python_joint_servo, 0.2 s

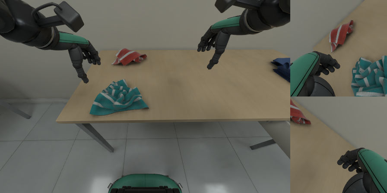R joints 72 52 -27 125 53 -101 44, 525 -213 1031, 17 1 -99, 99 1 17, 80, tips 15 0 124, 21 94 125, 4 94 125, -13 95 122, -27 93 108. L joints 131 70 -94 132 76 -77 58, 483 188 1003, 9 -1 -100, -99 10 -9, 79, tips 15 1 125, 21 -94 126, 3 -94 125, -12 -95 122, -28 -95 107. Torso joints 159. Base. Head 0 35. Camera 191 2 1195, 66 0 -75, 0 -100 0
right.servo_j([1.259, 0.905, -0.473, 2.184, 0.926, -1.770, 0.771])
right.gripper.move(0.080)
right.move_thumb(0.015, 0.000, 0.124)
right.move_index(0.021, 0.094, 0.125)
right.move_middle(0.004, 0.094, 0.125)
right.move_ring(-0.013, 0.095, 0.122)
right.move_little(-0.027, 0.093, 0.108)
left.servo_j([2.284, 1.229, -1.644, 2.296, 1.324, -1.336, 1.016])
left.gripper.move(0.079)
left.move_thumb(0.015, 0.001, 0.125)
left.move_index(0.021, -0.094, 0.126)
left.move_middle(0.003, -0.094, 0.125)
left.move_ring(-0.012, -0.095, 0.122)
left.move_little(-0.028, -0.095, 0.107)
torso.move(0.159)
base.move(0.000, 0.000, 0.000)
head.move(0.000, 0.612)

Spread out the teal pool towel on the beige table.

right.servo_j([1.251, 0.913, -0.465, 2.186, 0.931, -1.764, 0.769])
right.move_index(0.021, 0.095, 0.125)
right.move_middle(0.004, 0.095, 0.125)
right.move_ring(-0.013, 0.094, 0.122)
right.move_little(-0.028, 0.095, 0.107)
left.servo_j([2.286, 1.221, -1.643, 2.297, 1.322, -1.341, 1.023])
left.move_thumb(0.015, 0.000, 0.125)
left.move_index(0.021, -0.093, 0.126)
left.move_middle(0.004, -0.094, 0.125)
left.move_ring(-0.012, -0.094, 0.122)
left.move_little(-0.027, -0.096, 0.107)
base.move(0.012, 0.019, -0.001)
